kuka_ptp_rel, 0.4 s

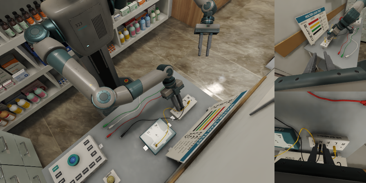R joints 72 -1 -94 82 -143 84 -88, 688 123 50, 57 -4 -82, 7 100 0, 20. L joints 60 85 -73 104 -49 37 -61, 587 423 197, 50 -65 -57, -79 -61 0, 31. Torso joints 732. Base. Camera 840 -233 874, -44 26 -86, 66 74 -11

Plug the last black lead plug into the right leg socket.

R: PTP_REL {A1 2.28, A2 1.38, A3 1.81, A4 7.91, A5 2.34, A6 5.77, A7 3.36}
L: PTP_REL {A1 0.00, A2 -0.06, A3 -0.04, A4 0.18, A5 -0.24, A6 -0.18, A7 0.26}
